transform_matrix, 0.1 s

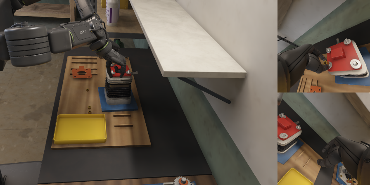R 529 -184 249, 0 0 -100, 100 -1 0, 15, tips 12 20 104, 13 59 105, 6 36 62, -8 34 56, -18 33 50. L 546 31 204, 0 1 -100, -90 -44 0, 3, tips 12 -27 104, 14 -49 105, 6 -37 58, -8 -34 52, -18 -33 47. Base. Camera 370 -1063 751, 24 81 -54, 97 -22 10
right matrix: 0.008 1.000 0.001 0.529 1.000 -0.008 0.000 -0.184 0.000 0.001 -1.000 0.249; gripper: 0.015; thumb: 0.012 0.020 0.104; index: 0.013 0.059 0.105; middle: 0.006 0.036 0.062; ring: -0.008 0.034 0.056; little: -0.018 0.033 0.050
left matrix: 0.444 -0.896 -0.001 0.546 -0.896 -0.444 0.006 0.031 -0.006 -0.002 -1.000 0.204; gripper: 0.003; thumb: 0.012 -0.027 0.104; index: 0.014 -0.049 0.105; middle: 0.006 -0.037 0.058; ring: -0.008 -0.034 0.052; little: -0.018 -0.033 0.047
base: 0.000 0.000 0.000

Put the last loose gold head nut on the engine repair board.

right matrix: 0.008 1.000 0.001 0.529 1.000 -0.008 -0.001 -0.184 -0.001 0.001 -1.000 0.249; middle: 0.005 0.036 0.061
left matrix: 0.444 -0.896 -0.002 0.546 -0.896 -0.444 0.006 0.031 -0.006 -0.001 -1.000 0.212; gripper: 0.000; thumb: 0.014 -0.038 0.101; index: 0.015 -0.038 0.102; middle: 0.005 -0.037 0.057; ring: -0.008 -0.034 0.051; little: -0.018 -0.033 0.046
